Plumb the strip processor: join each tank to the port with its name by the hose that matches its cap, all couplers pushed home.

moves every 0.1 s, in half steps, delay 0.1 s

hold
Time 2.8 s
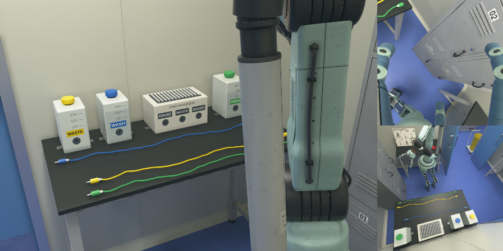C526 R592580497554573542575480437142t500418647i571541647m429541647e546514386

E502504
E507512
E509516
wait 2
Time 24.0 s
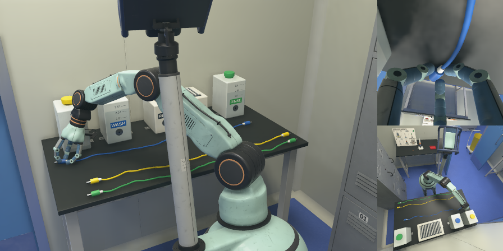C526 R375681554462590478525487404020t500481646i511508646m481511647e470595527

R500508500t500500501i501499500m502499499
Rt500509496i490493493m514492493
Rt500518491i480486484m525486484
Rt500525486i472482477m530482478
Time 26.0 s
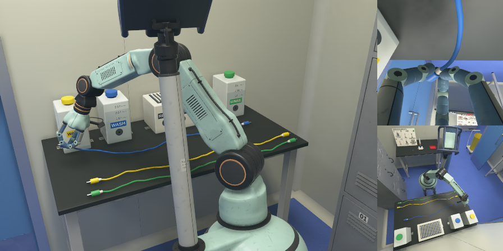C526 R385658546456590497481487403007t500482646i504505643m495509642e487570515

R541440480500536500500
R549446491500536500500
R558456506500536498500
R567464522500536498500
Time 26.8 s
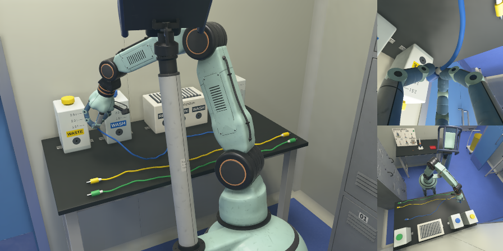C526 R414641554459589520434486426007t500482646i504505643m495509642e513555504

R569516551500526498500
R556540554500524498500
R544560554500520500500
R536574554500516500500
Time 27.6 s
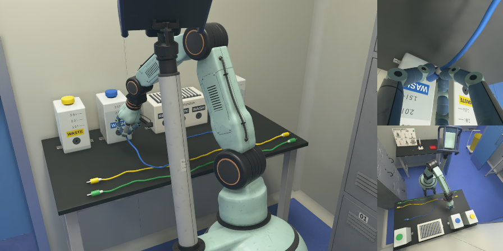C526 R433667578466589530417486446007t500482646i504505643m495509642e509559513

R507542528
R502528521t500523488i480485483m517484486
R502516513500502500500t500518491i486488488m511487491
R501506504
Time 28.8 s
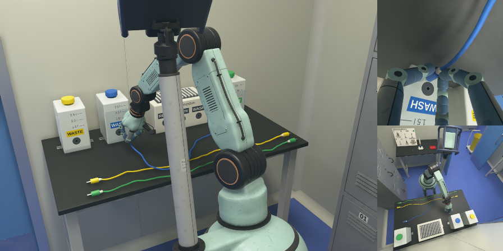C526 R434672582466589530417487447007t500482646i503505643m494509643e506562517

R493498505t500520490m513487489
R484496507i485488488
R475496511500498500500
R469494514498496500500
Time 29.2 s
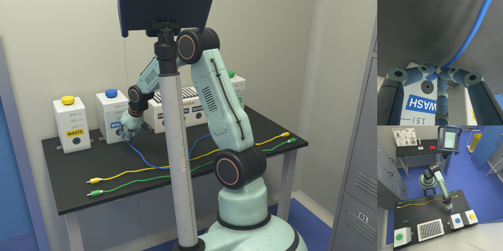C526 R431672583466589530417487446007t500482646i504505643m494509643e504563518

R473494515
R479496514
R487496514
R491498513
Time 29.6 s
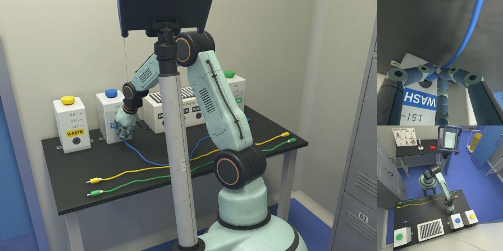C526 R426671586466590529417486445007t500482646i504505643m494509643e501565520

R494500511
R496500509
hold
Rt500521489i483487486m515486488
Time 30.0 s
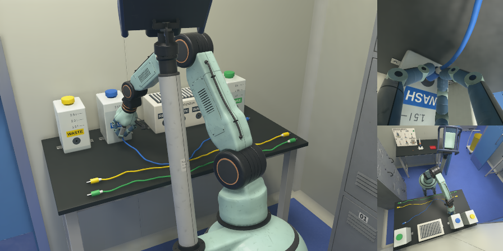C526 R425671588466590529417486445007t500482646i504505643m494509643e501566521

Rt500524487i481486483m518485485
Rt500526485i478484480m520483482
Rt500527484i477484479m521483481
R497500504
R496500507
R494500511
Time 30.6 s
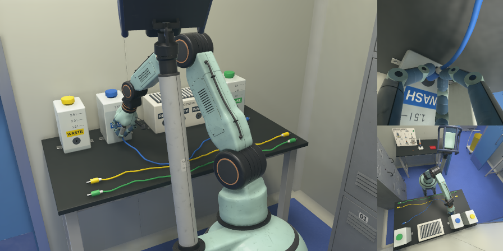C526 R425671588466590529417486445007t500483646i504505643m494509643e500566522

R491500513
R493500513
R493498515t500526485
R491500516
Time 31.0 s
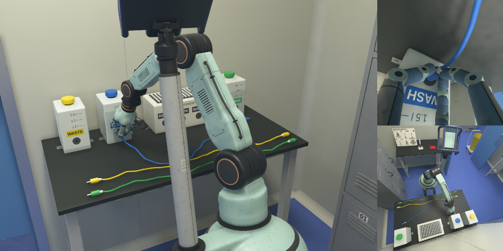C526 R424671590467590528417486445007t500483646i504506643m495509643e500567523

R491500516
R493500513
hold
hold
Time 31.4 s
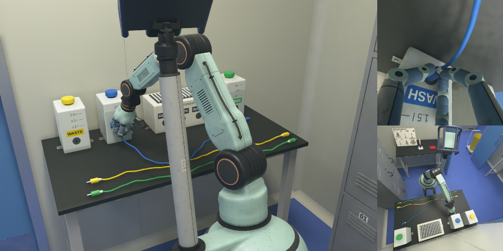C526 R424671591467590528417486446007t500483646i504506644m495509643e499568523

R497500505
R498500502
R500500498
R503500495m521482481
hold
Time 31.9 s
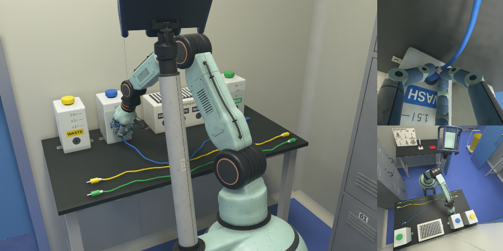C526 R424671590466589529417486445007t500483646i503506643m494509643e500567523

Rt500524487i480485482m519484484
Rt500526485i477483479m521482481
hold
R500500500500500500500
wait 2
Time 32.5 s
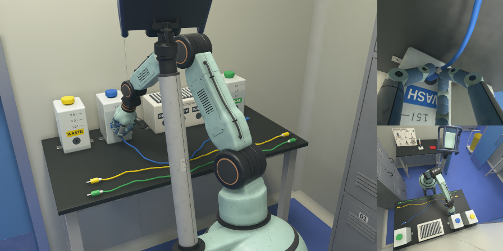C526 R424671590466589529418486445007t500483646i503505643m494509643e500567523

Rm521482481
Rm522483481
Rt500521488i483486484m517486486
Rt500510496i498495496m504494497
Rt500499500i511503502m491501502
Rt500497501i515505504m488503504
Rt500497500i517505504m488503504
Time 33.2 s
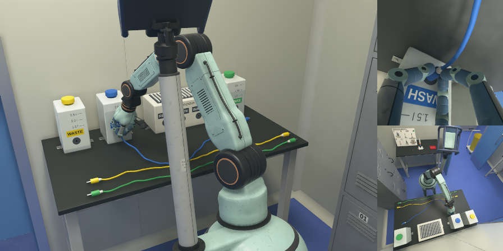C526 R424671590466589529417486445015t500481647i509509644m489510645e500567522

Rt500498500i514503503m493501502
Ri511502502
Rt500498500i509502501m497500500
R503496495t500498500
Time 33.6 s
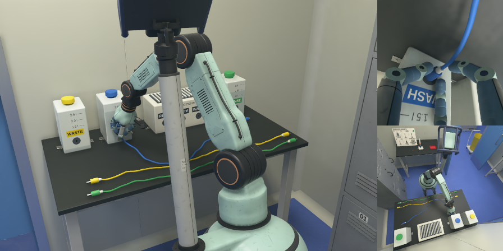C526 R424671590466589529417486445030t500479647i523512647m482511647e500567522

R508488491t500498500i501501500m496501500
R508486489i496499499m498501500
R508484489t500498500i496500499m498501500
R515478489500504500500
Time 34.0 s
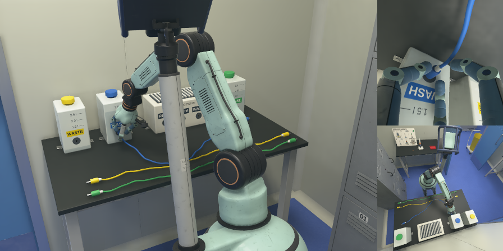C526 R426668588466589529417486445033t500476647i523512647m479512647e502565520

R525470487500508500500t500498500m499501500
R541468490498512500500m499501500
R555470501498520500500
R570476516500528500500
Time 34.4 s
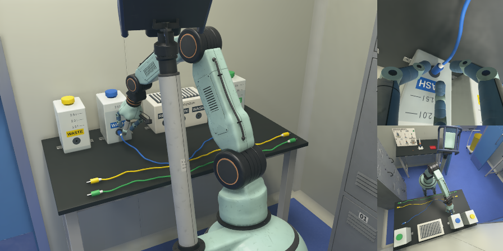C526 R436661587469589533411486456035t500475647i522513646m478513647e508560515

R584486527500532500500
R589494534500534500500
R589496536500536500500
R589498536500538500500
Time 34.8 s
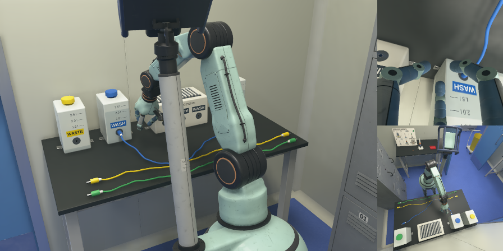C526 R453659594477589539404485478035t500474647i522513646m478513647e515557512

R589500536498536500500
R588500538500536500500
R589500536500536500500
R589500536500536500500
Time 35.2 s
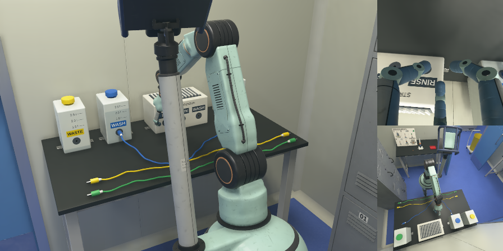C526 R476659603488589543402483508035t500474647i522513646m478513647e519555511

R588500538500538498500
R588500538500538498500
R589500536500536500500
R589500536500536500500
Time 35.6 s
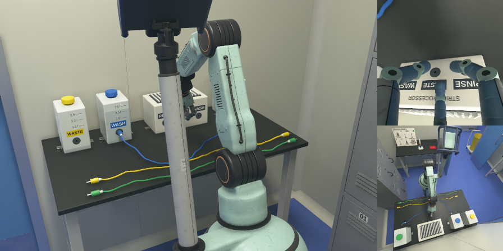C526 R494659610499590545407483532035t500474647i522513646m478513647e521556513

R588500538500536500500
R590500539500536500500
R589500536500536500500
R586500538500536500500
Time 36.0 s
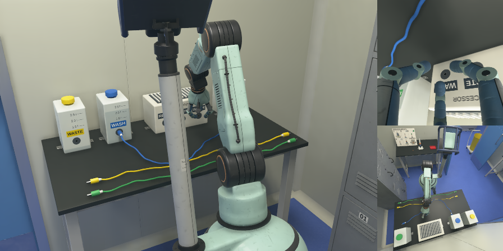C526 R517659619511590542421482559035t500474647i522513646m478513647e523557517

R588500538500536498500
R588500538500536498500
R590500539500538500500
R588500538500536500500
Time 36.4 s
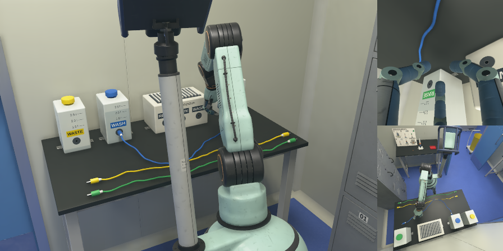C526 R537659627522590537441482579036t500474647i522513646m478513647e525561525

R586502538500534500500
R583508535500534500500
R583514535500532500500
R573518531500528500500
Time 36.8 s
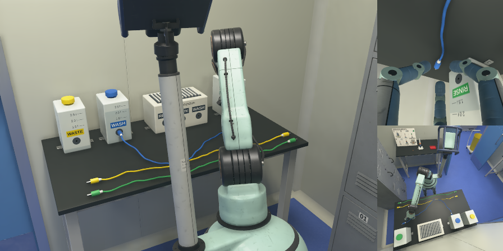C526 R554661634529591531460482590036t500474647i522513646m478513647e530567535

R560518526500522498500
R543516519500516498500
R526510511500510500500
R513504507500506500500
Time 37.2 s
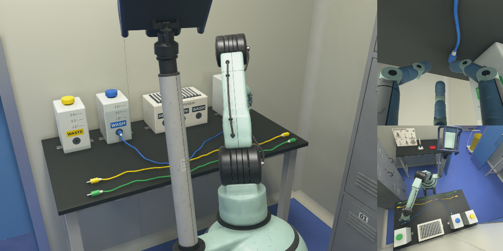C526 R564664638533591526472483594036t500474647i522513646m478513647e533572542

hold
R500500500
hold
hold
R499504504502496500500
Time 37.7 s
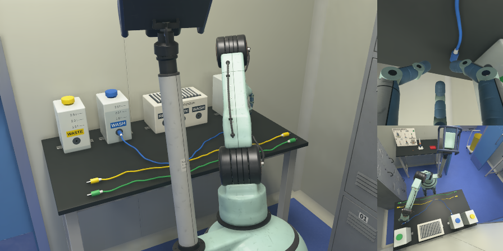C526 R564664639533591526473483595036t500474647i522513646m478513647e533573542

R500508508502490500500
R501514515500482498500
R500520522500472498500
R498524528502468500500
